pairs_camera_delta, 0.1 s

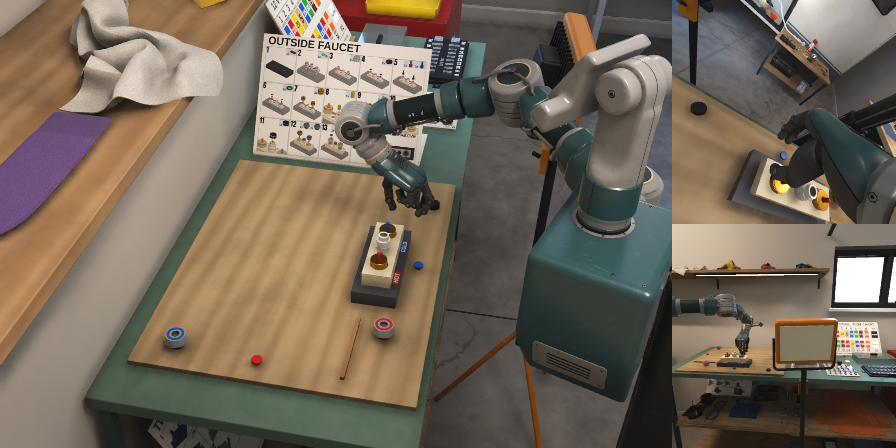R 146 -36 1752, 3 80 60, 96 15 -23, 39, tips 15 20 124, 23 74 125, 7 74 125, -10 40 66, -22 39 59. Base. Camera 1152, 0 -80 -60

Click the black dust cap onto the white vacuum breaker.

position x=+12 y=-9 z=+17 rotation rx=-0.1 ry=-9.6 rz=-7.3 grip=+1 thumb thumb_x=+0 thumb_y=+0 thumb_z=+0 index index_x=+0 index_y=+0 index_z=+0 middle middle_x=+0 middle_y=+0 middle_z=-1 ring ring_x=+0 ring_y=+0 ring_z=+0 little little_x=+0 little_y=+0 little_z=-1 | base forward=+0 left=+0 turn_left=+0.0
